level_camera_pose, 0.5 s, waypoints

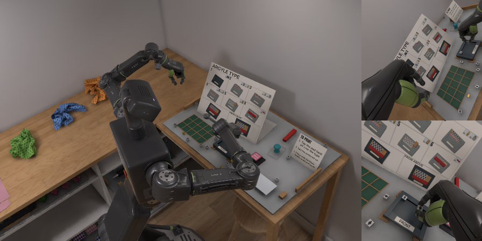R 93 1332 1292, -14 98 14, 70 0 71, 1, tips 15 36 124, 16 59 125, 6 45 65, -10 42 58, -21 41 53. L -134 1121 1508, 1 100 -1, -99 1 -13, 6, tips 15 -32 125, 15 -62 126, 6 -43 74, -10 -40 65, -21 -39 59. Base. Camera 1438, -7 67 73, 99 11 0
R523833573486598514570500571001t500500500i500500500m500500500r500500500l500500500 L467780627501600499401501487006t500500500i500500500m500500500r500500500l500500500 B500500500

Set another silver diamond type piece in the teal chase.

R522838583487598516578500562000t501507498i501493498r501500500l501500500 Li500499500l500500499
